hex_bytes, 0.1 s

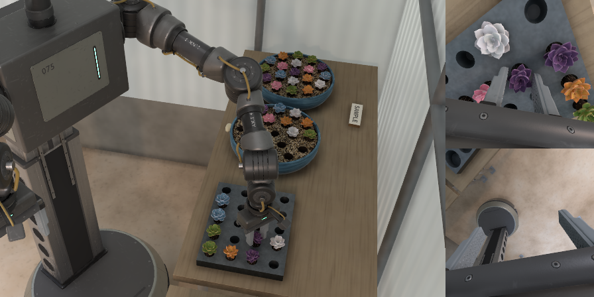R -352 804 588, 0 100 0, -64 0 -77, 110. L 115 1234 951, 0 100 0, -84 0 -55, 35. Base. Camera 1289, 1 69 73, 100 -2 0

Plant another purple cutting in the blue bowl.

8008008008008008000007C47CF718800800800B08800800800
